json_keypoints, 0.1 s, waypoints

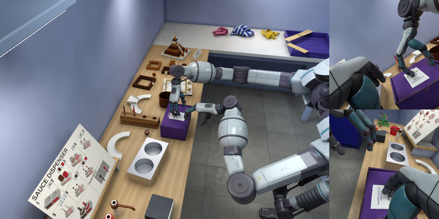R 822 -218 136, -32 -5 -95, 35 92 -16, 67, tips 21 15 153, 30 101 154, 6 105 154. L 717 -67 199, 38 -2 -93, -93 2 -38, 80, tips 21 -7 154, 30 -108 155, 6 -108 155. Base. Camera 685 1038 1234, 15 -74 -66, -98 -18 -1
{"right": {"points": [860.6, -212.8, 249.3, 806.8, -258.2, 142.9, 837.6, -178.3, 128.6], "thumb": [21.2, 15.5, 153.1], "index": [29.6, 100.5, 154.5], "middle": [5.8, 104.9, 154.2]}, "left": {"points": [672.1, -64.8, 310.0, 670.7, -65.6, 179.9, 763.8, -67.9, 217.7], "thumb": [20.8, -7.5, 153.5], "index": [30.1, -108.3, 154.7], "middle": [5.6, -108.4, 154.6]}, "base": [0.0, 0.0, 0.000]}

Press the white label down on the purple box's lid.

{"right": {"points": [852.9, -213.3, 251.1, 797.7, -258.9, 146.0, 827.3, -181.3, 130.7], "thumb": [20.9, 15.4, 153.1], "index": [29.7, 101.0, 154.4], "middle": [5.8, 98.6, 153.9]}, "left": {"points": [648.2, -4.4, 321.3, 645.2, -4.2, 189.5, 745.8, -4.0, 232.7], "thumb": [20.9, -2.7, 153.5], "index": [30.1, -113.0, 154.7], "middle": [5.6, -113.2, 154.5]}, "base": [-0.4, -0.6, 0.000]}
